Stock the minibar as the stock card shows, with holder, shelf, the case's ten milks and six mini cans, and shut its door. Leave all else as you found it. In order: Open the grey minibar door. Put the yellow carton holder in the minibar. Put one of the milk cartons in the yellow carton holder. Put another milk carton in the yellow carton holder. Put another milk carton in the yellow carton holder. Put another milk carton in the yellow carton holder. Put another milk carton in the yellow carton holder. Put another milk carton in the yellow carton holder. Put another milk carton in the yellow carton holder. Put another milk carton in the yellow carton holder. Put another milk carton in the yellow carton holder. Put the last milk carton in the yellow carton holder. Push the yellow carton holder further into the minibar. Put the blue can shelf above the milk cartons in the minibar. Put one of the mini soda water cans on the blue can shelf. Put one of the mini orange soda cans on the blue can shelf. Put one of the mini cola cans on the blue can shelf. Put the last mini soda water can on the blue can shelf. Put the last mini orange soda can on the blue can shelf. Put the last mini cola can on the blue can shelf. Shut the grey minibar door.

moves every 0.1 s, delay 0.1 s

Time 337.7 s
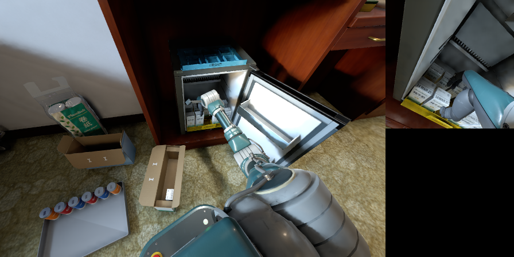C553 R511655402497600506486493599052t515513624i524580625m507581625r490540566l478539559e553621301 E468552

R509492439499499500500
R504498443499496500500
R499502447500490501500t500499500i500501500
R492507447502481504500e534495463
R485511447503472505500i500502500m499501500
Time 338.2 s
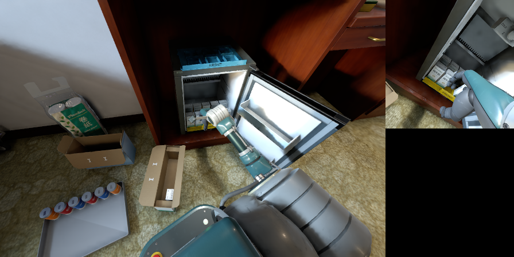C553 R513651371496600507480492598052t515513624i524580625m507581625r490540566l478539559e568626279 E468552

R480514448504468506500t500499500i500501500
R477515451504468506500t500499500i500501500
R477516453504468506500m500501500
R477516455504467507500t500498500i500501500m500501500
R478516456504467507500
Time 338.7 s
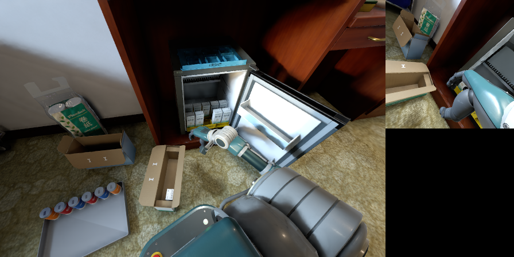C552 R502658345482598509432481571054t515512624i524582625m506582625r490540566l478539559e587617267 E468552

R478517456504468506500i500502500m500501500e519468528
R479517457504468506500e508477529
R480517458504469506500t500499500m500502500e498492522
R480517460504469506500e489509510
R479518463504469506500
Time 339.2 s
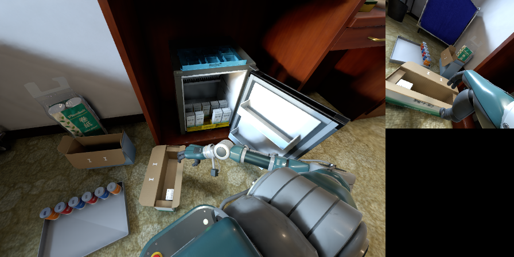C553 R489667321469595501407469518058t515511624i524584625m506583625r490540566l478539559e594605279 E468552

R482523471503477505500
R487530480501487504500
R493537490500494502500
R496538497
R498524499
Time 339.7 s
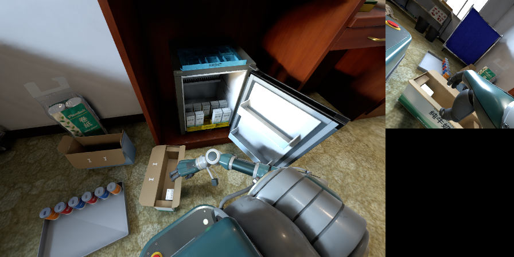C552 R481682307463593493409462484059t515510624i524584625m506584625r490540566l478539559e584617276 E468552

R500508500
hold
R500500500
R499501500
R496505501
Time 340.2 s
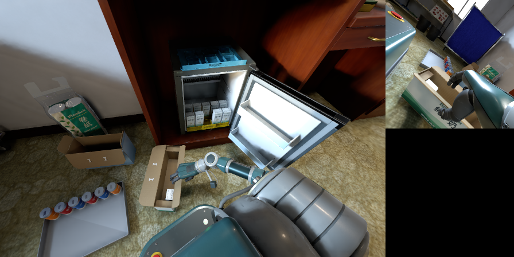C552 R481688307463593493409462484059t515510624i524584625m506584625r490540566l478539559e581620275 E468552

R494509501
R492509501
R490506501
R490502501
R491500501
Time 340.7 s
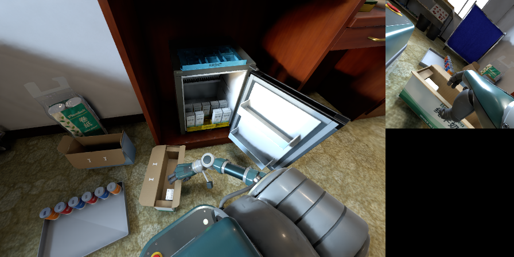C553 R477692308463593493409462484059t515510624i524584625m506584625r490540566l478539559e576623275 E468552

R492497501
R493495500
R494493500
R494492500
R493492500
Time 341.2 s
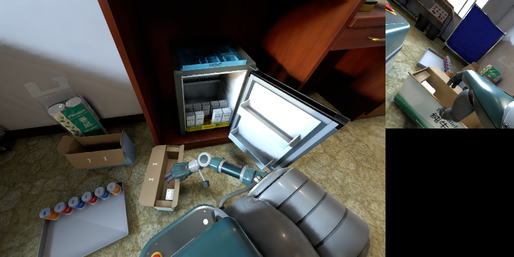C552 R473690309463593493409462484059t515510624i524584625m506584625r490540566l478539559e574624276 E468552

R494492500
R503491500
R511488499
R508478498
R497471499500500498500
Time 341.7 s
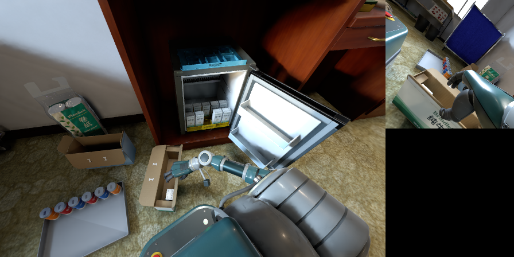C553 R474684308463593493409462484059t515510624i524584625m506584625r490540566l478539559e577622278 E468552

R483477499501501490500
R472488498501503483500
R463494498501505478500
R454498499502507473500
R448499501503508470500
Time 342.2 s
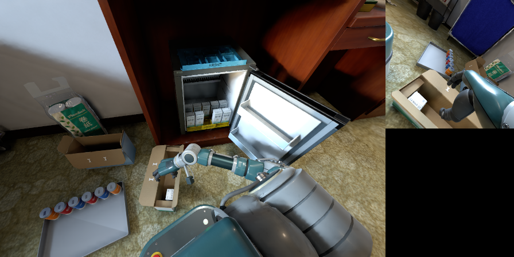C553 R461676308489599495401489488059t515510624i524584625m506584625r490540566l478539559e570621288 E468552

R447500502503508469500
R448501501503508469500
R450502500503508470500
R456506499503507473500
R467513499502505479500
